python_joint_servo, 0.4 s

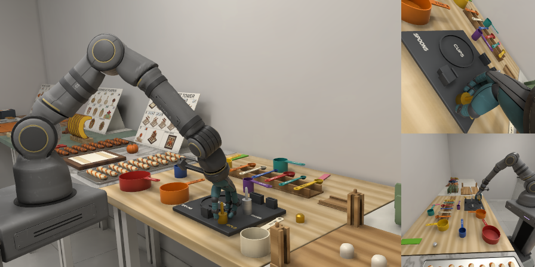R joints 40 39 -21 103 60 37 -99, 344 -339 35, -21 1 -98, 97 -8 -21, 32, tips 13 17 105, 17 61 106, 3 61 106. Torso joints 594. Base. Camera -470 -929 444, 77 61 -19, 61 -79 -6
arm.servo_j([0.704, 0.689, -0.360, 1.806, 1.041, 0.649, -1.726])
arm.gripper.move(0.032)
arm.move_thumb(0.013, 0.017, 0.105)
arm.move_index(0.017, 0.061, 0.106)
arm.move_middle(0.003, 0.061, 0.106)
torso.move(0.594)
base.move(0.000, 0.000, 0.000)

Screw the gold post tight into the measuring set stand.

arm.servo_j([0.803, 0.861, -0.284, 1.471, 0.709, 1.120, -2.328])
arm.move_thumb(0.013, 0.016, 0.105)
arm.move_index(0.017, 0.062, 0.106)
base.move(0.000, 0.000, -0.001)
